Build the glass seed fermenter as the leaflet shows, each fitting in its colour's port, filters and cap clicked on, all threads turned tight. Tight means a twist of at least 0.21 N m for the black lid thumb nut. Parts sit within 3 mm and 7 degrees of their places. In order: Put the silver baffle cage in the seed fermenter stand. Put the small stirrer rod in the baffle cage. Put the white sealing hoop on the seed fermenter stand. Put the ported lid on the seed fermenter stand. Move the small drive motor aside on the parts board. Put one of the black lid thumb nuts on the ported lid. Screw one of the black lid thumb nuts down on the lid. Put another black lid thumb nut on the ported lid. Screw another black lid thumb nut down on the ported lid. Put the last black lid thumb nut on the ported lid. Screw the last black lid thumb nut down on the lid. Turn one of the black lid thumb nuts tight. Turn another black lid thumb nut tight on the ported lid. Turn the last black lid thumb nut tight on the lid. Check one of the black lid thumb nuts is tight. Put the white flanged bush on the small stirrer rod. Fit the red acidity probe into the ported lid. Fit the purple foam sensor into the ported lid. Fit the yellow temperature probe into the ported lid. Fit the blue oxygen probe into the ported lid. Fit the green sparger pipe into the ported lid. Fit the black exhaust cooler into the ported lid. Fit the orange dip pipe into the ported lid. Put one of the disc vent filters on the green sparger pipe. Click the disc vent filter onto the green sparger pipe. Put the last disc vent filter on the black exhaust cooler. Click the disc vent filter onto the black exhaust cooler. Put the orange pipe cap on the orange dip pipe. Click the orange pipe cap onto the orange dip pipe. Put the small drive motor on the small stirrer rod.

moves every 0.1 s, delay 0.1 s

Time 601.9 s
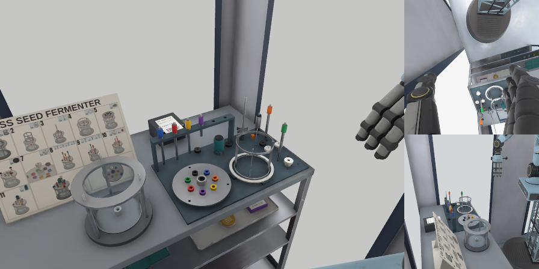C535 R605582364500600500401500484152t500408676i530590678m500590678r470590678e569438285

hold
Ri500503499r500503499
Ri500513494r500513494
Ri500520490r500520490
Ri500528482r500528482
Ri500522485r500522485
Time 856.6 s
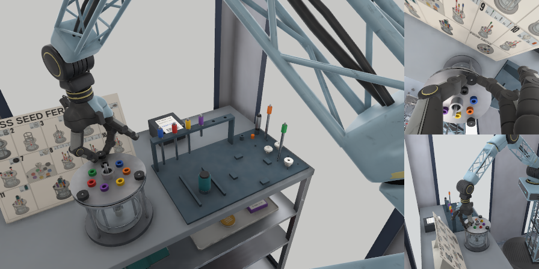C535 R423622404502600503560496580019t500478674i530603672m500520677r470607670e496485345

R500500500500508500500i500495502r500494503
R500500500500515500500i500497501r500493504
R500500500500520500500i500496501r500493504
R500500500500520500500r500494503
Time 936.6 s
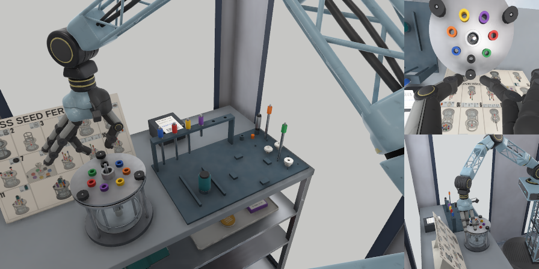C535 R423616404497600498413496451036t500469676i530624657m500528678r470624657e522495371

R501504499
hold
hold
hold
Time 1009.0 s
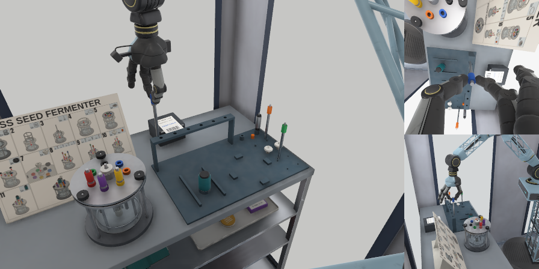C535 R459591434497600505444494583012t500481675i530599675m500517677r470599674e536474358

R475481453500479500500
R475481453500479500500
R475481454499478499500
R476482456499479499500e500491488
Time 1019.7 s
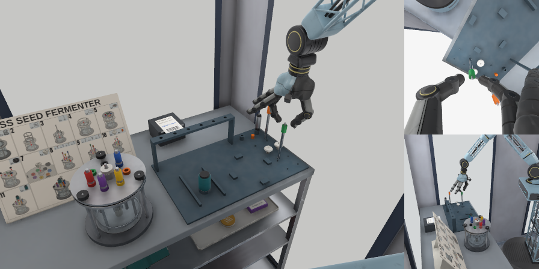C535 R569625448500599510414495551030t500472676i530622660m500526678r470625657e594476361

R500509500
R500506500
R500504501
R500503500
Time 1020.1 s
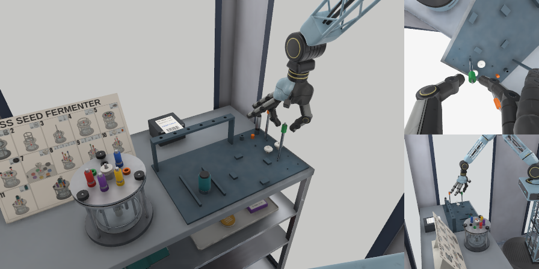C535 R569629448500599510414495550030t500472676i530622660m500526678r470625657e594478363

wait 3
Rt500501500i500503497m500499500
Rt500505500m500496500
hold
Rm500496500
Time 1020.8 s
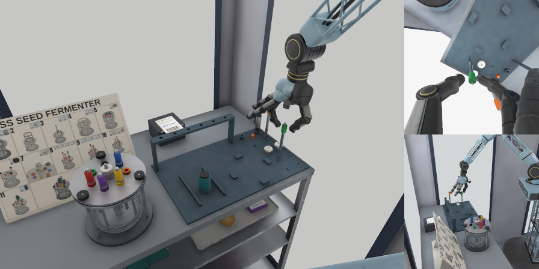C535 R569629448500599510414495551028t500473676i530621660m500525678r470625657e594479364

Rt500505500m500496500
Rt500504500m500496500
Rt500504500m500496500
Rt500504500m500496500
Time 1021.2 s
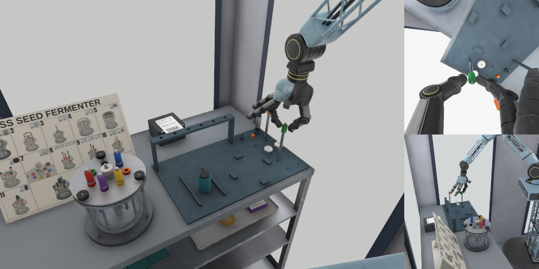C535 R569629448500599510414495551017t500479676i530621660m500519678r470625657e594479364

Rt500499500m500501500
Rt500504498i500502498m500493497r500498502
Rt500509496i500499501m500484494r500494505
Rt500514494i500495504m500479491r500493506
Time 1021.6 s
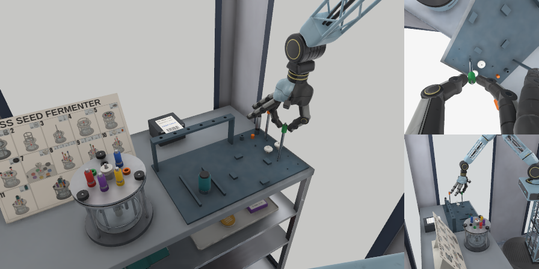C535 R569629448500599510414495551014t500480675i530620661m500518677r470624657e594479364

R500498500i500493506r500492506
R500488499i500492506r500492506
R500476498i500493505r500492506
R499461497i500495503r500492505
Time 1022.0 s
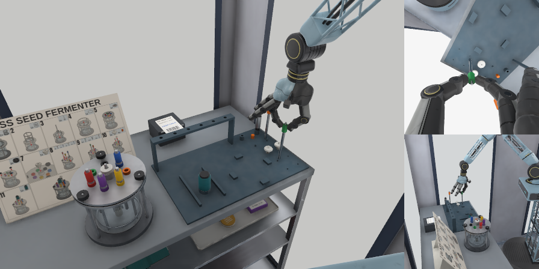C535 R569626448500599510414495551012t500481675i530612668m500516677r470615665e594476361

R497453495500499500500r500492505
R487450491500497500500i500501499r500492505
R475455486499493500500r500492505
R460466482499489500500r500492505
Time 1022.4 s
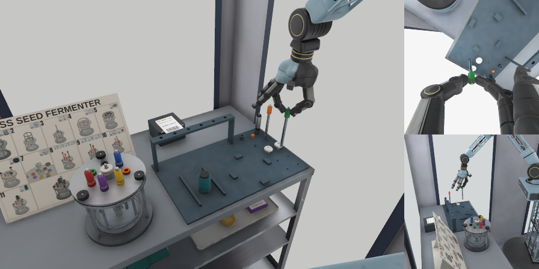C535 R567610446500599511413494549012t500481675i530603673m500516677r470606670e593469353

R451477480499487500500e488487486
R446483479500486500500
R447484479500485500500
R447484479500485500500
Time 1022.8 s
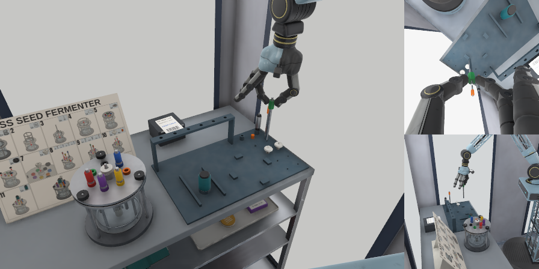C535 R549599438498599510406495534012t500481675i530603673m500516677r470599675e588462346

R447484479499485501500
R447484479499486501500
R447484479500486501500
R447484479500486500500
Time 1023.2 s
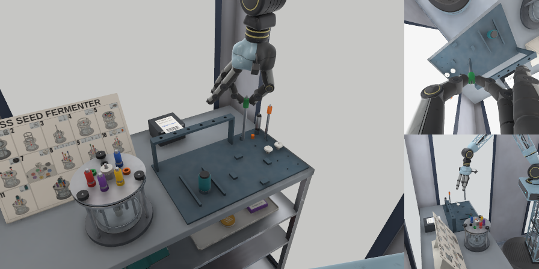C535 R525592428496599510401495511012t500481675i530603673m500516677r470599675e579458342

R447484479499485500500e487498499
R447484479499485500500e488499501
R447484479500485501500
R447484479500486501500
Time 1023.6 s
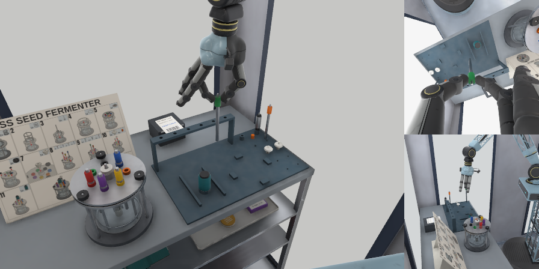C535 R503586419495600508401495490012t500481675i530603673m500516677r470599675e573457341

R447484479500486500500
R447484480500485500500
R447484480500485500500
R447484479499485501500
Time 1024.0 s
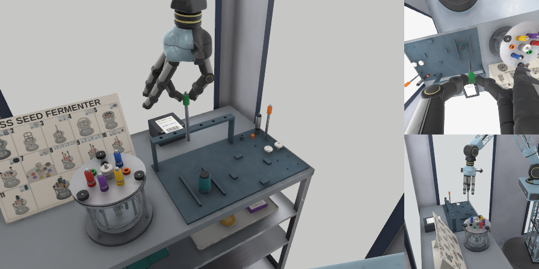C535 R484580411493600507404496472012t500481675i530603673m500516677r470599675e567457342

R447485479499486501500e483507511
R447485479500486501500e481508511
R447484480500486500500
R447484478500485500500
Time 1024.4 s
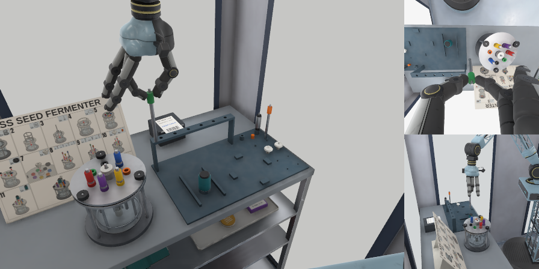C535 R462574403492599505412495453012t500481675i530603673m500516677r470599675e559459345

R447484479500485501500
R448484479500485501500
R448486479500486501500
R450498481500487500500
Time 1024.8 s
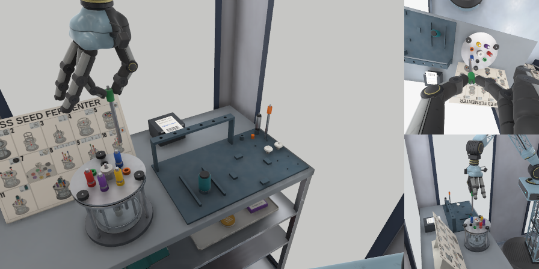C535 R438566393491600503425495434012t500481675i530603673m500516677r470599675e545464350

R456512483500488500500e470520516
R472526489500492500500e479519516
R489533495
R500530499
